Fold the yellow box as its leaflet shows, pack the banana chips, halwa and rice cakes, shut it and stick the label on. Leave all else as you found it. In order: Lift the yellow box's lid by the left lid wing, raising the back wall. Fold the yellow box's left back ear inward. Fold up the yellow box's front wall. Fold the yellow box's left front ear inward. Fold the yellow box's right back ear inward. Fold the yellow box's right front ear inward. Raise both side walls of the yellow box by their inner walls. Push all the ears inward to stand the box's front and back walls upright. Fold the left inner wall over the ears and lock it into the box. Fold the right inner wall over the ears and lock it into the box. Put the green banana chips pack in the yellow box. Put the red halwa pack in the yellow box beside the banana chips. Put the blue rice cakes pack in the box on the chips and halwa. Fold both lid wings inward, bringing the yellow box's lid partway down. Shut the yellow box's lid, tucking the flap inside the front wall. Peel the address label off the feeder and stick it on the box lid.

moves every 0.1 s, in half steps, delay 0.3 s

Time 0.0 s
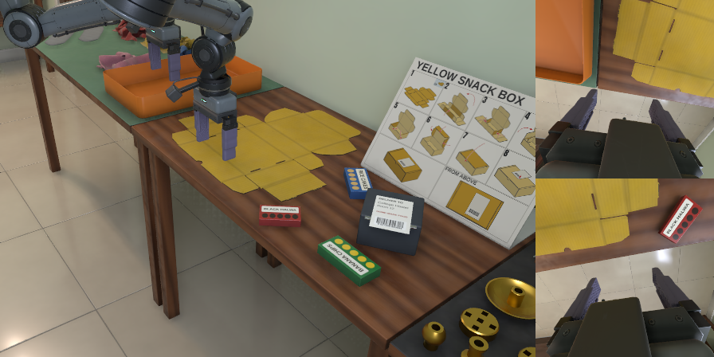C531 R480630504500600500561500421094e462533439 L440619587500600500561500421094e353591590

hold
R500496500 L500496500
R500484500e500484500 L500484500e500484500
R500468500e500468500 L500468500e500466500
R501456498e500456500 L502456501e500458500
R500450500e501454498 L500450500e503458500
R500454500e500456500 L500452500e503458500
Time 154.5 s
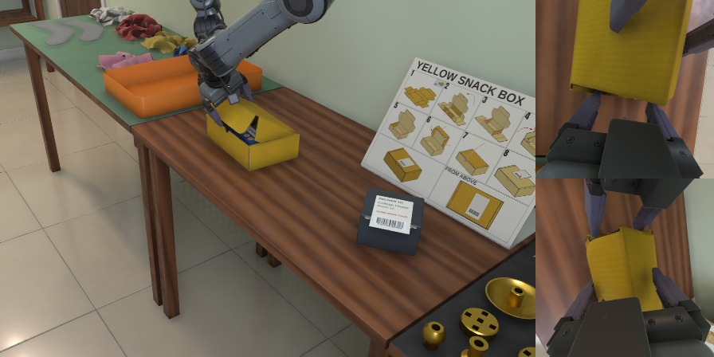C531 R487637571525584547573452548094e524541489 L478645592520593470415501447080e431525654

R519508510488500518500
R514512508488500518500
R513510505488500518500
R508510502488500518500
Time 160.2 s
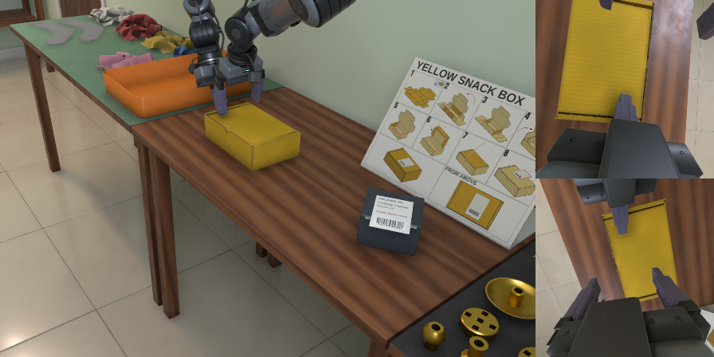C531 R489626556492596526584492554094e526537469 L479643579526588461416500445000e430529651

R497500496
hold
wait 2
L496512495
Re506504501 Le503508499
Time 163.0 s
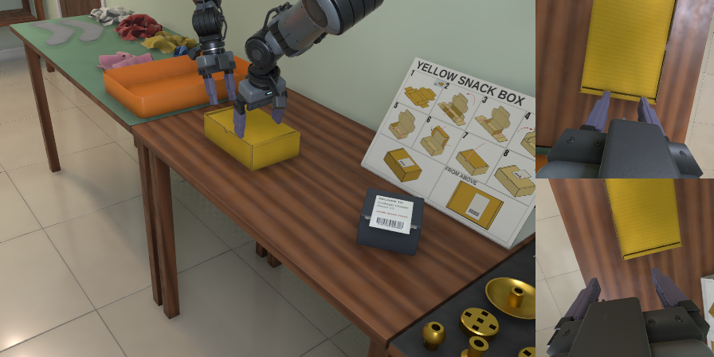C531 R505628522496596529582487556080e529525432 L479641593521594472420500440065e427531661

R539502401518482475500 L499518502
R540500399518484475490
R539500401518484475500
R539500403518482475489
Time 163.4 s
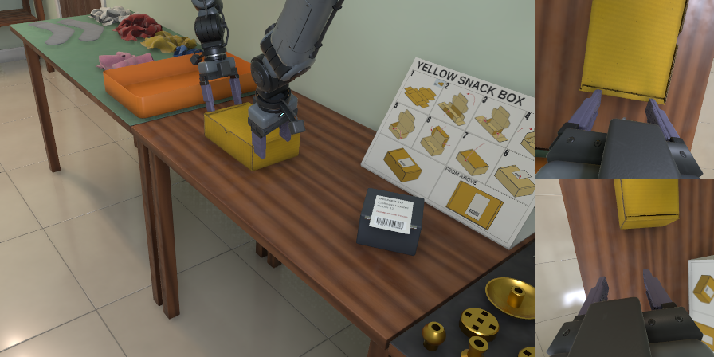C531 R512628503505592539572470562059e524512421 L479645594521594472420500440080e428532660

R541502402517482477500
R543504407516484479500
R557510419515486481500
R570518433514488482500
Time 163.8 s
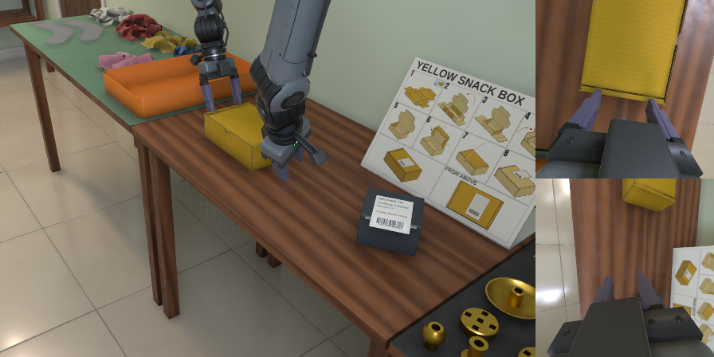C531 R521628481515584552556449566037e521501414 L479645594521594472420500440080e428532660

R581524441513490484500 L499518502
R587528447510490485500
R593530450510490485500e504564527
R591530449509490487500e496578532
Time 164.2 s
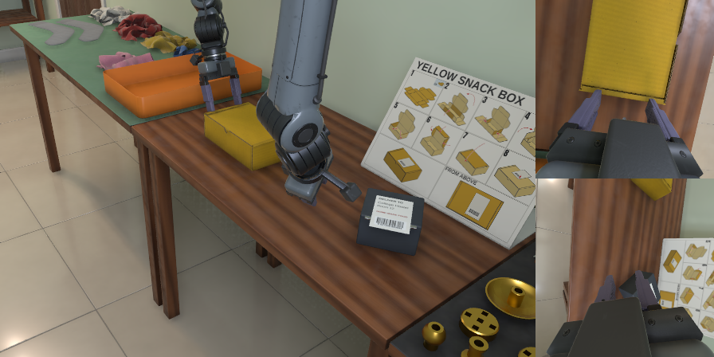C531 R534631463520575563540435564037e520502414 L479645594521594472420500440080e428532660

R583526456508490486500e481582531
R570524458507492488500e469588533
R556518464505496491500e469580533
R528510477e482544520
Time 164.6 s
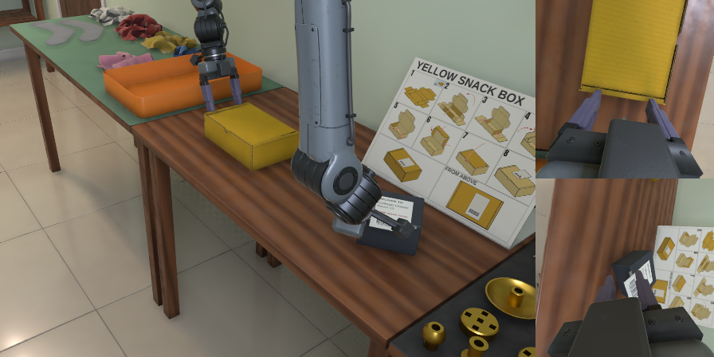C531 R554637452522566572526425561037e519517419 L479645594521593472420500440080e428532660

Re495512504
R502500496
R502498496
R506502506500500500494
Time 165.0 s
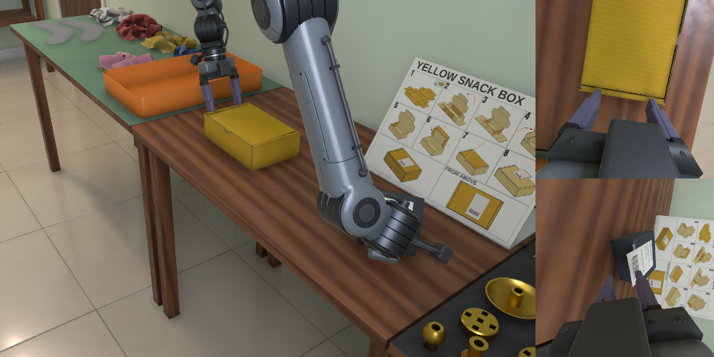C531 R565641446523562575519421559037e514532426 L479645594521593471420500440080e428532660

R513508530
R520510552500498500486
R520506552
R514498537500500500489
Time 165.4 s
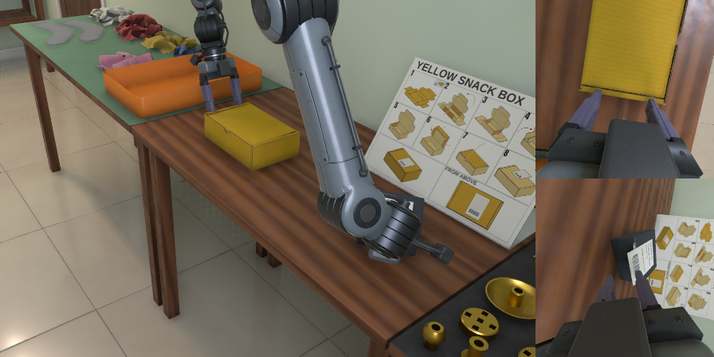C531 R565641446523562575519421559037e514533426 L479645594521593472420500440080e428532660

R507490517
R503486504
hold
hold
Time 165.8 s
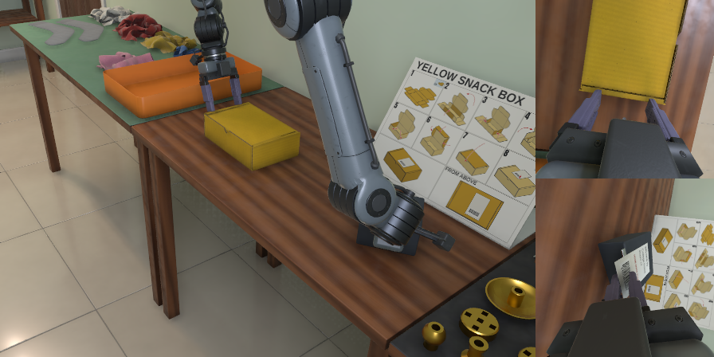C531 R569642457522562575519421559016e518531428 L479645594521593471420500440080e428532660

R498500499500500500484
hold
hold
hold
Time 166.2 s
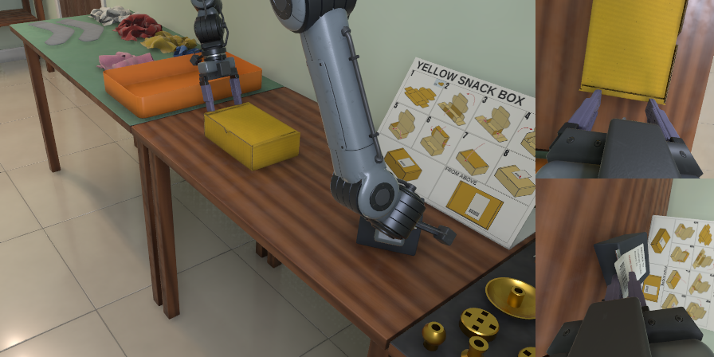C531 R569641457522562575519421559016e519528426 L479645594521593471420500440080e428532660

R499504493
R498490490
R497470485
R496450478
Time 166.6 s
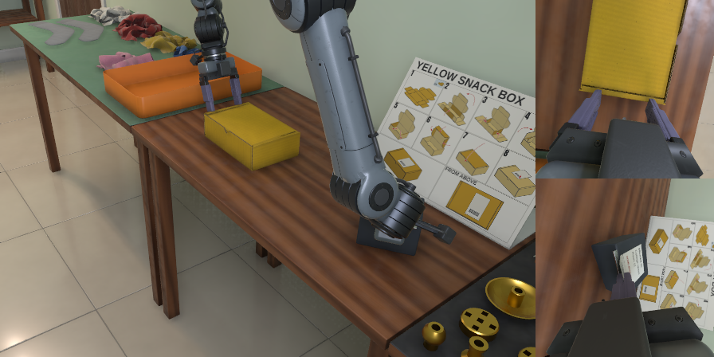C531 R569640458523561576518420558000e519528426 L479645594521593471420500440080e428532660

R498438478
R493434478
R493432476
R496452482
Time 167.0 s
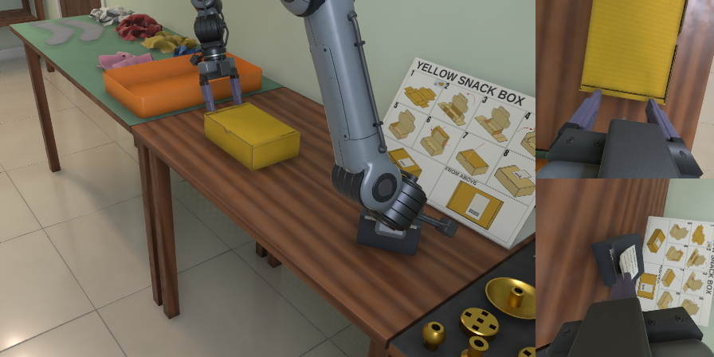C531 R569634455523562575519421559000e521521422 L479645594521593471420500440080e428532660

hold
R500498500
hold
hold
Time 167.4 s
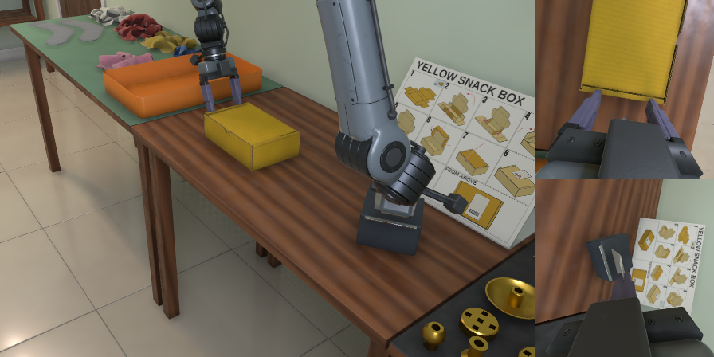C531 R567621451523562575519422559000e521506416 L479645594521594472420500440080e428532660

hold
R479498539500508500500
R460496579500516500500
R454496594500518500500
